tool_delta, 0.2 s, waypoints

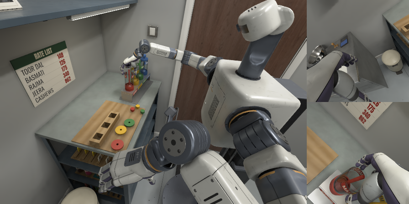R -139 512 993, 1 100 0, -100 1 7, 75, tips 15 2 125, 24 92 125, 6 91 125, -10 40 64, -22 40 58. L -33 404 192, 0 100 0, 100 0 -8, 96, tips 15 12 123, 21 -106 124, 4 -106 125, -13 -107 122, -28 -104 102. Base. Camera 1589, 4 61 79, 100 -7 0

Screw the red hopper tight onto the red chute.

R500501500499500451501t500500500i500500500m500500500r500500502l501500500 L500500500 B500500500
